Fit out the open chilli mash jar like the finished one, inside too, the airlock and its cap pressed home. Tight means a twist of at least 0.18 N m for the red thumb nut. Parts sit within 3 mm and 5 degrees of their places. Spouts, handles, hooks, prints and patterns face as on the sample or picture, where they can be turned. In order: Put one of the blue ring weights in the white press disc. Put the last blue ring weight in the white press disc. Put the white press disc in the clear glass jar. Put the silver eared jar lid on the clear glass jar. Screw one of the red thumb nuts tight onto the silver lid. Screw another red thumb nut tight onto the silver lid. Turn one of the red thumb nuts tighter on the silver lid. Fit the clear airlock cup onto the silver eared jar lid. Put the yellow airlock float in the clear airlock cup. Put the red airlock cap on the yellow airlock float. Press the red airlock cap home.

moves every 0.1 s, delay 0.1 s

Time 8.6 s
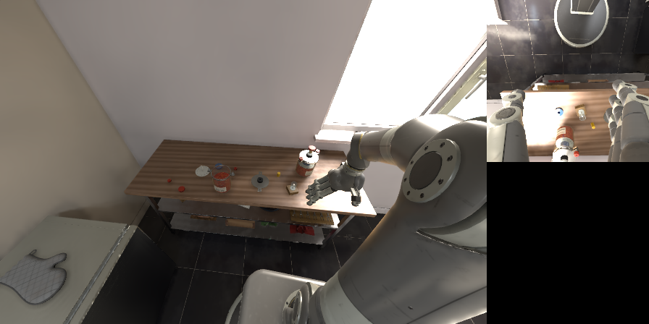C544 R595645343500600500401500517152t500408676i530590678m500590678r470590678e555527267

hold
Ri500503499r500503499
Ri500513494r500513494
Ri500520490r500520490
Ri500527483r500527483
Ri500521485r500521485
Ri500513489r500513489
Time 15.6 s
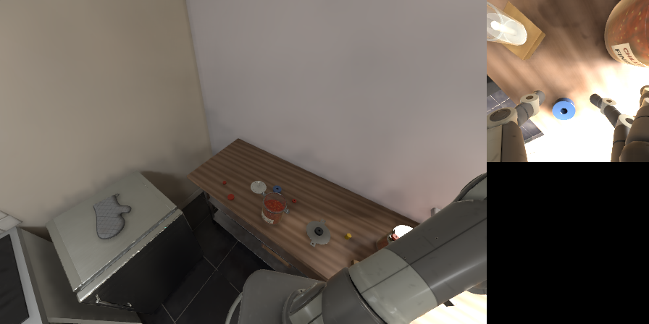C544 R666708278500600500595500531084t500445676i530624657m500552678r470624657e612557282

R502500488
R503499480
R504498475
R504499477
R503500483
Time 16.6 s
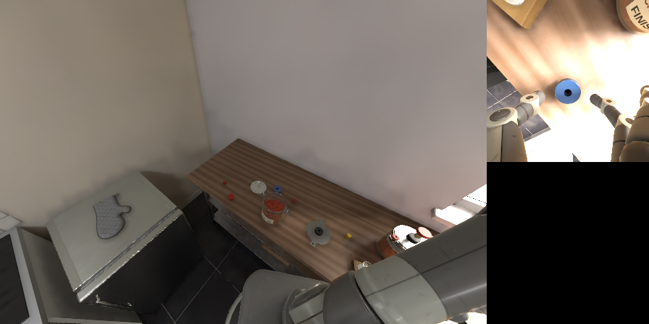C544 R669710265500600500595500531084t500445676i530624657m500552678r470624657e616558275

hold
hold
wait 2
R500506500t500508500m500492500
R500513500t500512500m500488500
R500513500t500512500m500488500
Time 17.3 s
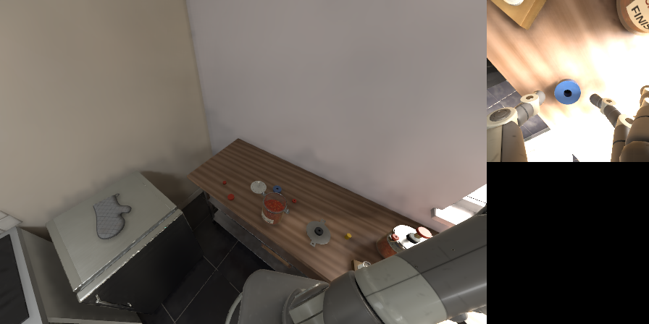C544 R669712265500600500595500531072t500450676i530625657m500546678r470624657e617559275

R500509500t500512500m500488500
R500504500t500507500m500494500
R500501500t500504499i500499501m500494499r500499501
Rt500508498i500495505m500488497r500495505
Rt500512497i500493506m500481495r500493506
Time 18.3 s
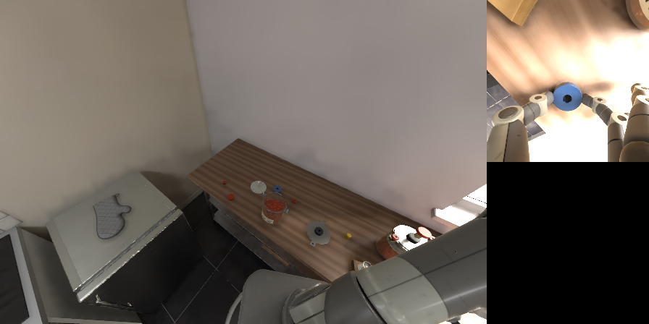C544 R668715265500600500595500531049t500462676i530613667m500534678r470612667e618560274

R487475509i500492505r500492505
R477468515
R471461520i500494503r500494503
R467458523
R464458526i500496502r500496502
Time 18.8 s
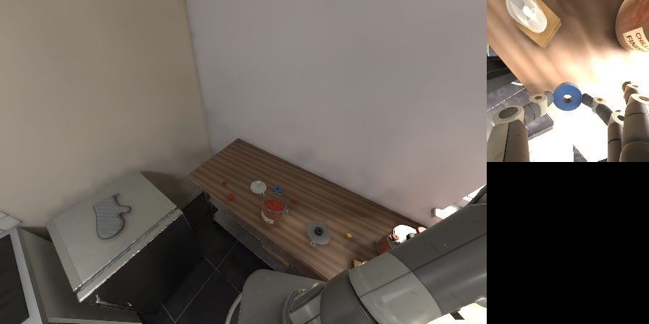C544 R658698272501600500595499531049t500462676i530602673m500534678r470602673e599545277

R462462528i500496502r500496502
R459471531
R456481534
R454488537i500497501r500498501
R453491539
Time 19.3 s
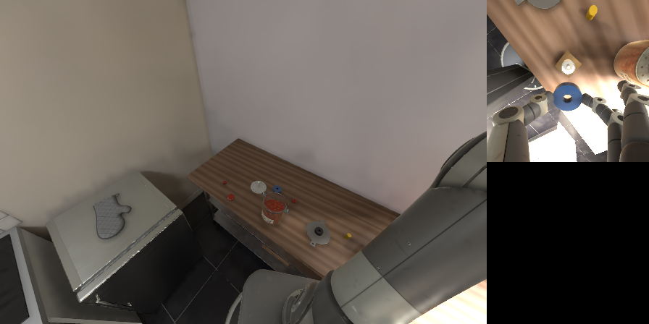C544 R633681292501600500595499531049t500462676i530597676m500534678r470597676e575533277

R454492539
R455493539
R456493540
R456493540
R457492541
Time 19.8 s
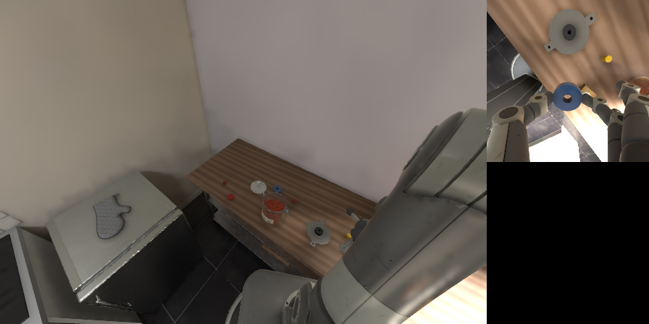C544 R610677311501600500595499531049t500462676i530595676m500534678r470596676e560529276

R458492542
R459493543
R459493544
R459492544
R460493544
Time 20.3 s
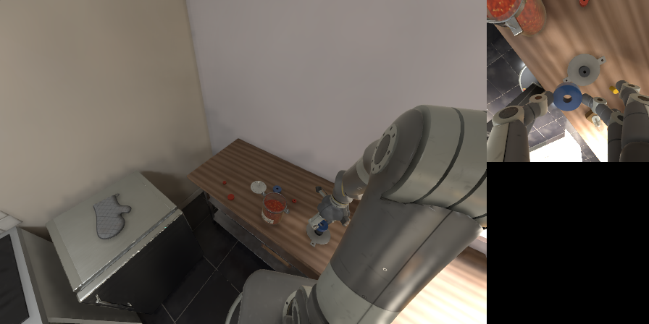C544 R584673338501600500595499531049t500462676i530595676m500534678r470596676e552530280

R461493545
R462494546
R462497547
R463501547
R464504548
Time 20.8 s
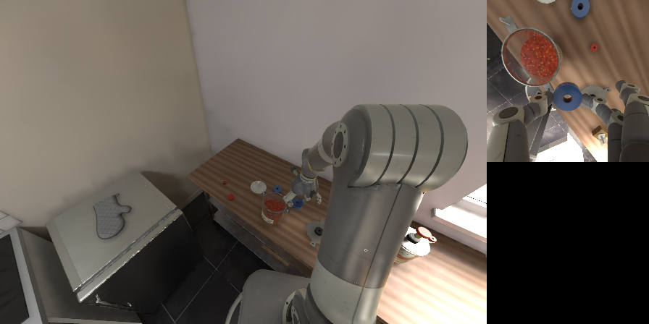C544 R564671361500600499595500531049t500462676i530595676m500534678r470596676e545535293

R465507548
R466510548
R468514548
R470522546
R472529544
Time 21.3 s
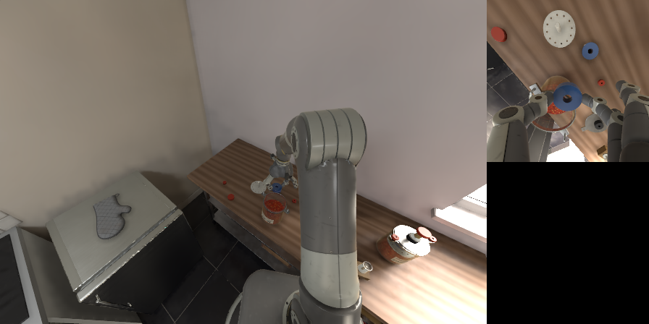C544 R545677388500600499595500531049t500462676i530595676m500534678r470596676e536549313

R474532543
R476533542
R479531538
R482526532
R489519522
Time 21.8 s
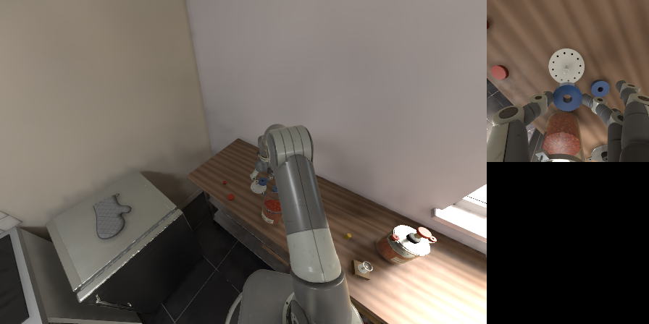C544 R530694410500600499595500531049t500462676i530595676m500534678r470596676e530571330

R495513512
R499506506
hold
hold
hold
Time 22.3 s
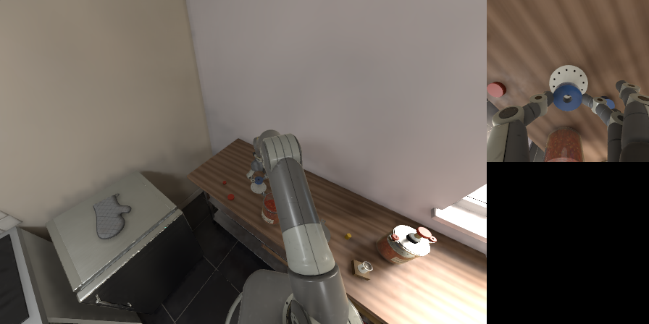C544 R528699415500600500595500531049t500462676i530595676m500534678r470596676e529575333

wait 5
R501500500
hold
hold
hold
R501501499
R502502499
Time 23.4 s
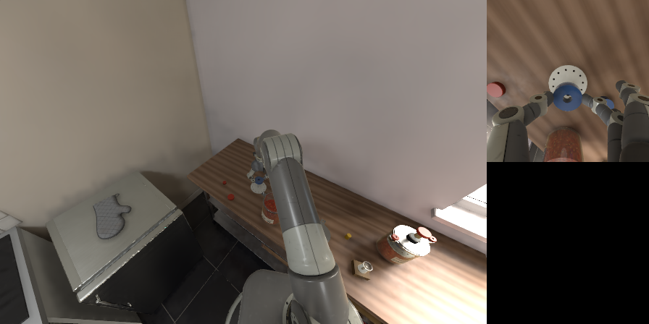C544 R528699415500600500595500531049t500462676i530595676m500534678r470596676e529575333

R502504500
R501507500
R500512500
R500516500
R500521500
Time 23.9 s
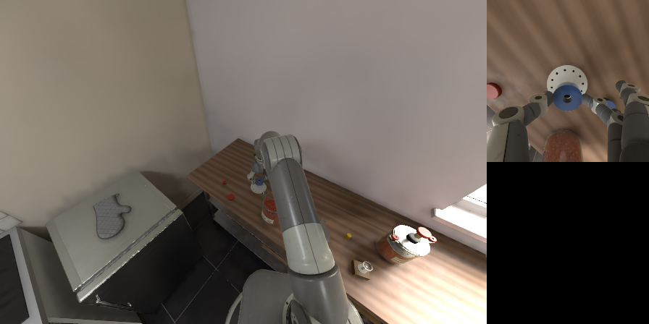C544 R529705415500600500595500531049t500462676i530595676m500534678r470596676e529578335

R500523500
R500519500
R500513500
hold
hold
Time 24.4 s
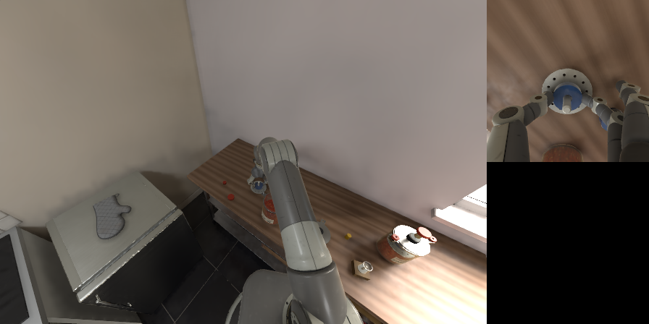C544 R528713415501600500595499531049t500462676i530595676m500534678r470597675e529583337

R501502499
hold
hold
R500501499500500500500
R499501499501500498500
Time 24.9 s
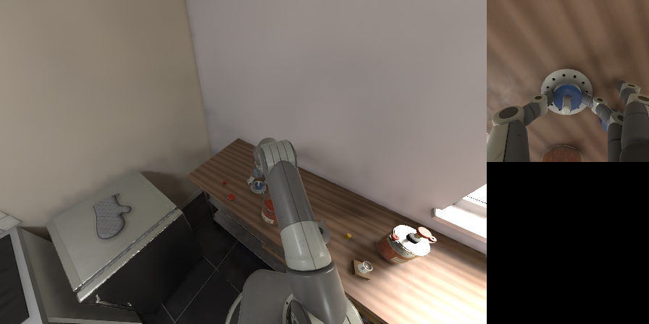C544 R528714415502600501595498531049t500462676i530595676m500534678r470597675e528584337

hold
hold
hold
Rt500509498m500487497
R500499500t500503499m500495499
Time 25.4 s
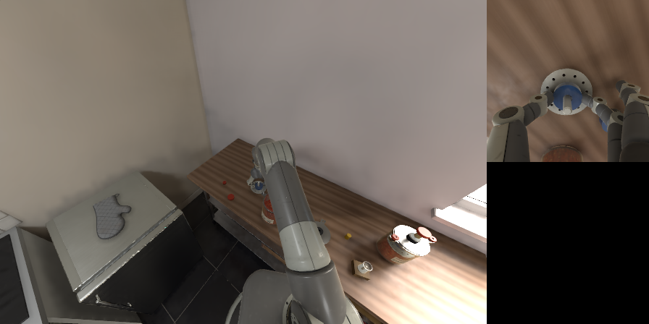C544 R528714415503600501595497531049t500462676i530595676m500534678r470597676e527583337

R500498500t500499500m500501500r500501500
R500497500t500498500m500502500r500501500
R501492500t500497500m500503500
R502486499t500496500m500504500r500499500
R508478498t500488500i500515492m500512500r500512493
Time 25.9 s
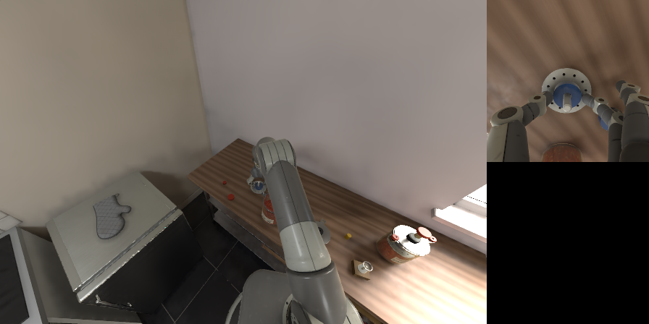C544 R529710415503600501595497531056t500459676i530595676m500538678r470597676e527581336

R515474497t500486500i500520489m500514500r500515491
R522477495499500501500i500519488r500516490
R526484495i500515489m500506500r500514490
R527493495i500511491r500513490
R528500495499500501500
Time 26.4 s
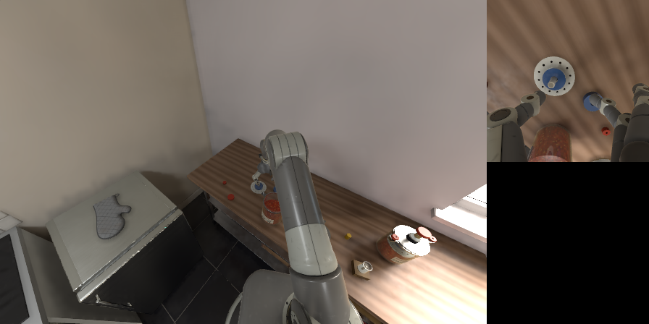C544 R542700412502600501595498532083t500446676i530622659m500552678r470621660e534573333

R531507494i500504497r500505496
R534513493r500502498
R531515493500500501500
R524514495r500502498
R514512497r500503497
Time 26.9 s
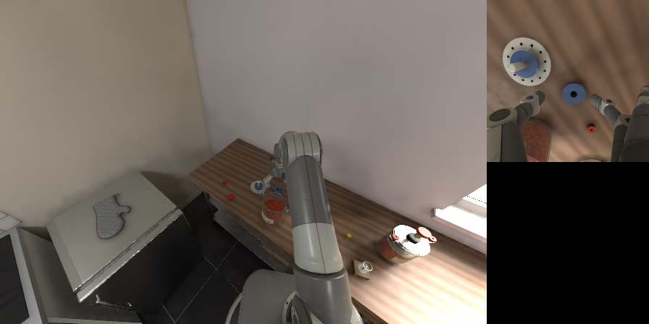C544 R557707409500600500595500532083t500446676i530625657m500552678r470622659e544574335

R506510499
R502506500
hold
hold
hold
hold
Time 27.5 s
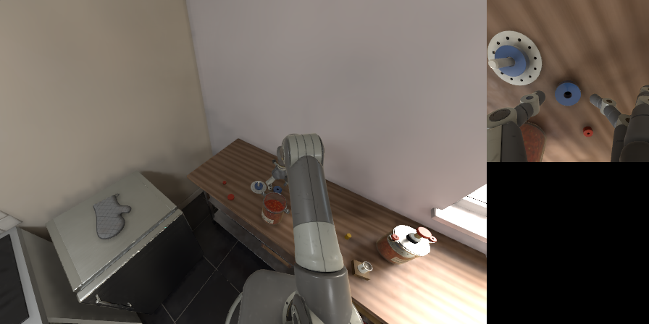C544 R558709409500600500595500532083t500446676i530624657m500552678r470622659e545576335

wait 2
R501503498t500509500m500492500r500503497
R502507497t500512500m500488500
R501510497t500512500m500488500
R500511499t500512500m500488500r500503497
R500509500t500501500m500499500
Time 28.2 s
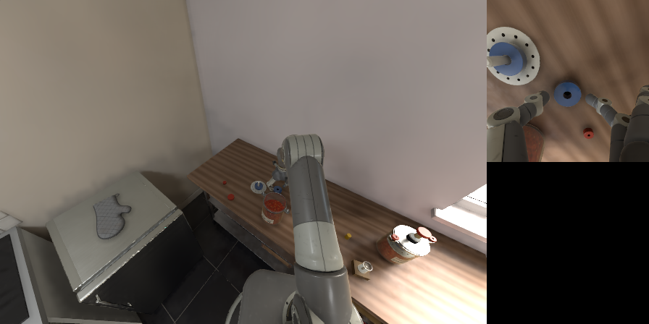C544 R559713408500600500595500532061t500456676i530624657m500541678r470621660e545578336

R500505500t500504500i500499501m500494499r500502498
R500502500t500503500i500500499m500496500r500504497
Rt500505500m500495500
Rt500501500i500501499m500499500
Rt500505499i500501499m500492498r500499500
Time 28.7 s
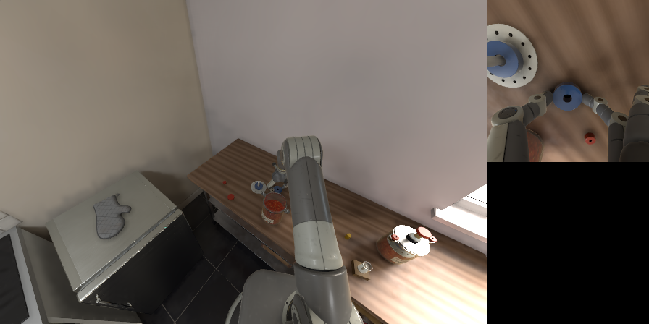C544 R559715408500600500595500532052t500461676i530621661m500536678r470624658e545579337

Rt500509498i500498501m500485496r500493506
Rt500511497i500494505m500482495r500492506
Ri500493505r500492506
Rt500512498i500495504m500482496r500492506
Ri500496503r500492505
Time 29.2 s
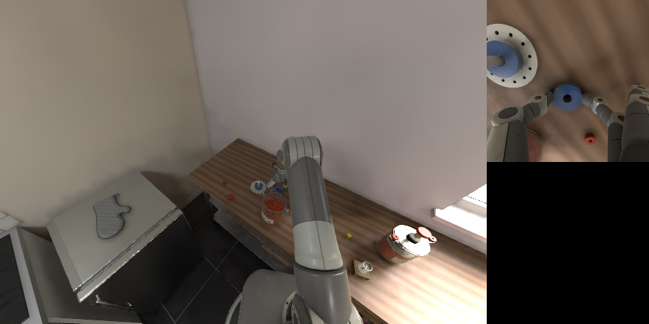C544 R559715408500600500595500532049t500462675i530612667m500534677r470615665e545579337

Ri500494504r500492505
Ri500497502r500492505
R500499500r500492505
R500494500i500498501r500492505
R498489500r500492504
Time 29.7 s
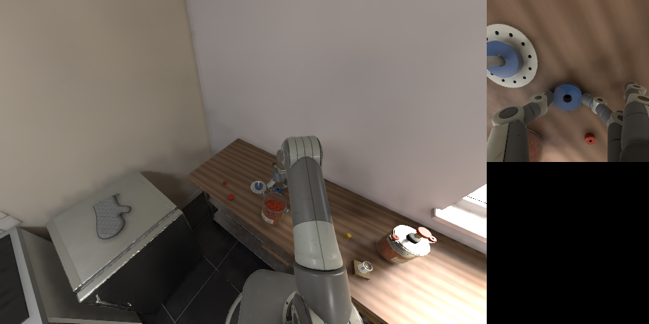C544 R559715408500600500595500532049t500462676i530608670m500534678r470603673e545578337

R491485502
R482483504i500497501
R472477507i500497502r500498501
R464473508i500496502r500498501
R461473508
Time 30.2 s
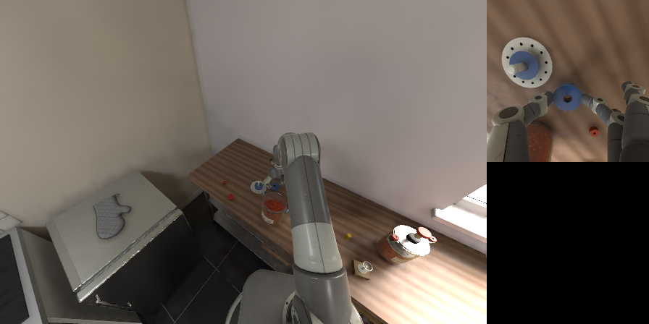C544 R549704411500600500595500531049t500462676i530603673m500534678r470596676e538573333

R461478508
R464489508i500498501
R470499507
R481505505i500497501
R490506502
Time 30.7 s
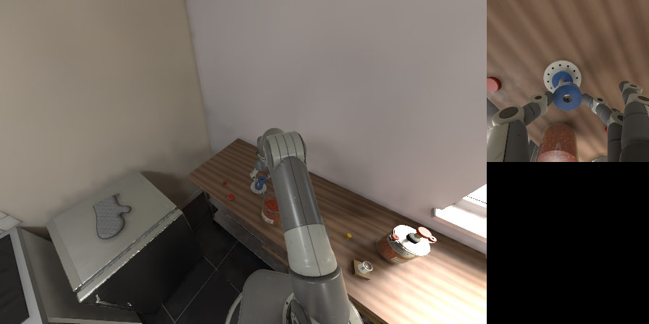C544 R530698415501600500595499532049t500462676i530599675m500534678r470595676e529574332

hold
R500501500i500497501
hold
R500500500
hold
hold
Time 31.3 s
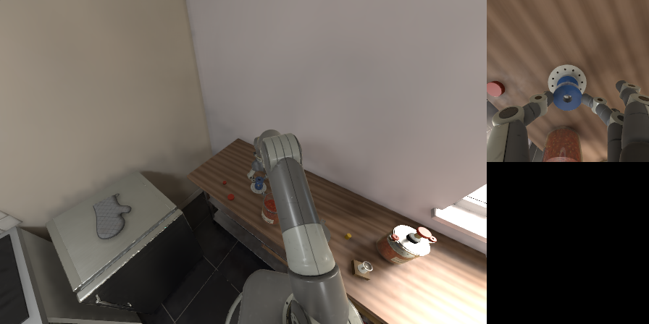C544 R528699415500600500595500532049t500462676i530595676m500534678r470595676e529575333

hold
R500501500
R499503500499500500500
R499505500
R500508500
R500513500
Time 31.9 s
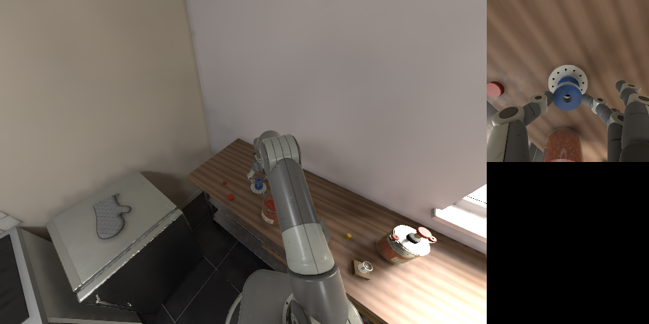C544 R528701415500600499595500532049t500462676i530595676m500534678r470595676e529577334

R500519500
R500519500
R500514500
R500507499
hold
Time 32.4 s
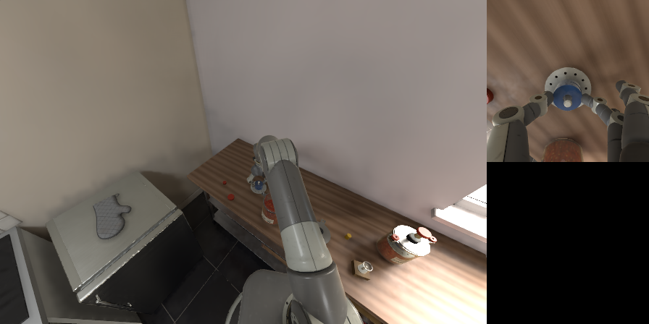C544 R528710415500600499595500532049t500462676i530595676m500534678r470595676e528582336

hold
Rt500509498m500486497
Rt500503499m500495499
R500498500t500499500m500501500
R500497500500499499500t500498500m500502500
R500495500501495498500t500497500m500503500
R500492500501491498500t500496500m500504500
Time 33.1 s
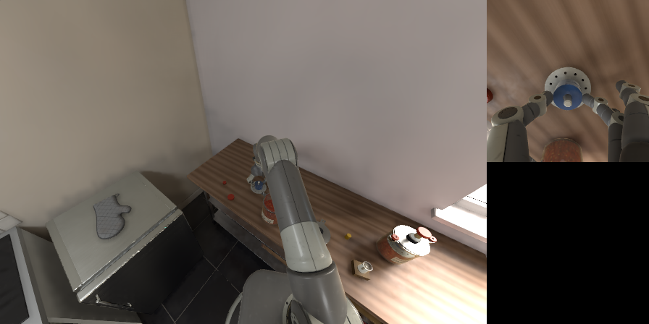C544 R528708415502600500594498535054t500460676i530595676m500537678r470595676e528580336

R500490499501490498500t500495500i500514492m500505500r500515492
R500491499501490498500i500520489m500504500r500517491
R499495500501494498500i500520488r500520487
Ri500516489r500515489
R500500500500500500500i500511492r500512490
